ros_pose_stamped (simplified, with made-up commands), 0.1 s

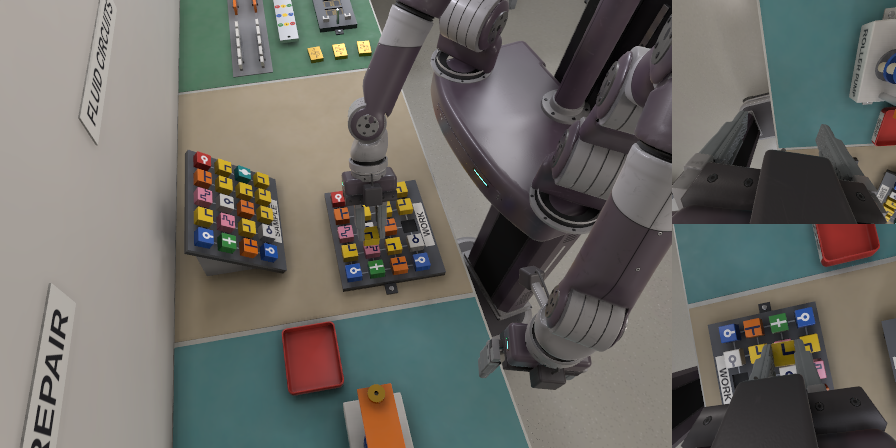R 360 58 86, 11 45 -89, 98 -21 1, 29. L 266 400 167, -1 -1 -100, 91 -42 0, 94. Base. Camera 572 498 868, -17 -52 -84, -94 34 -2
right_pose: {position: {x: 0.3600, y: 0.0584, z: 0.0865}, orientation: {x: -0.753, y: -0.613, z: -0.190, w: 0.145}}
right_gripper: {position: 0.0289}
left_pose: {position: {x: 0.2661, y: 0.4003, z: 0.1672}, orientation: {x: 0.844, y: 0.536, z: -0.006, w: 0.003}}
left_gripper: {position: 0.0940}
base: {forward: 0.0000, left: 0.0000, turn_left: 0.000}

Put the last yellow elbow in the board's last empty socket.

right_pose: {position: {x: 0.3064, y: 0.0462, z: 0.0844}, orientation: {x: -0.745, y: -0.623, z: -0.187, w: 0.149}}
right_gripper: {position: 0.0000}
left_pose: {position: {x: 0.2659, y: 0.4004, z: 0.1670}, orientation: {x: 0.844, y: 0.536, z: -0.006, w: 0.003}}
